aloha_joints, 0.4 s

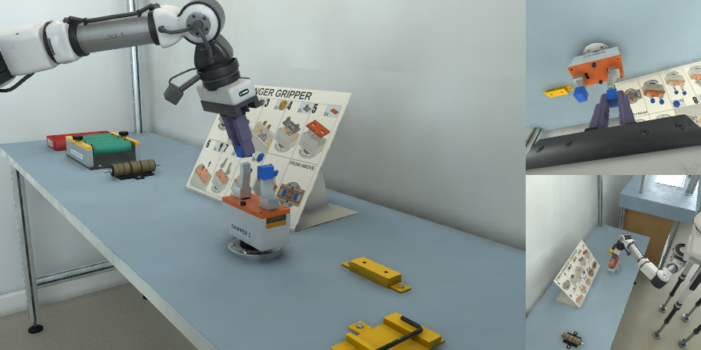R joints -76 105 74 113 -96 -83 139, 723 127 982, 34 1 -94, -2 100 0, 16. Torso joints 549. Base. Camera 263 -594 1141, 55 80 -24, 82 -57 0
[-1.335, 1.829, 1.299, 1.975, -1.684, -1.447, 2.424, 0.15, 0.549, 0.000, 0.000, 0.000]

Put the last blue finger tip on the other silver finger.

[-1.330, 1.824, 1.305, 1.979, -1.677, -1.444, 2.424, 0.00, 0.549, 0.000, 0.000, 0.000]
